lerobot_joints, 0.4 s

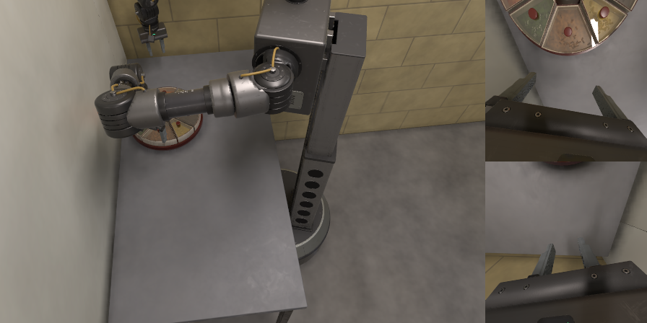R joints 88 19 -125 61 -57 15 14, 630 -271 126, 0 0 -100, 84 55 0, 44. L joints 88 25 -112 100 -68 -6 -113, 504 188 157, 2 0 -100, -99 13 -2, 110. Torso joints 917. Base. Camera 7 934 1257, 11 -53 -84, -98 -19 0
{"right_j1.pos": 88.2, "right_j2.pos": 18.6, "right_j3.pos": -125.0, "right_j4.pos": 60.9, "right_j5.pos": -57.2, "right_j6.pos": 14.6, "right_j7.pos": 14.1, "right_grip.pos": 40, "left_j1.pos": 88.4, "left_j2.pos": 24.9, "left_j3.pos": -111.7, "left_j4.pos": 99.8, "left_j5.pos": -67.6, "left_j6.pos": -6.1, "left_j7.pos": -113.2, "left_grip.pos": 100, "t1.pos": 917.3, "forward.pos": 0.0, "left.pos": 0.0, "turn_left.pos": 0.0}

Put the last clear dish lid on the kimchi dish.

{"right_j1.pos": 88.1, "right_j2.pos": 18.7, "right_j3.pos": -125.1, "right_j4.pos": 60.8, "right_j5.pos": -57.2, "right_j6.pos": 14.7, "right_j7.pos": 14.0, "right_grip.pos": 40, "left_j1.pos": 88.4, "left_j2.pos": 37.1, "left_j3.pos": -113.0, "left_j4.pos": 111.5, "left_j5.pos": -68.1, "left_j6.pos": -10.1, "left_j7.pos": -110.9, "left_grip.pos": 100, "t1.pos": 917.1, "forward.pos": 0.0, "left.pos": 0.0, "turn_left.pos": 0.0}
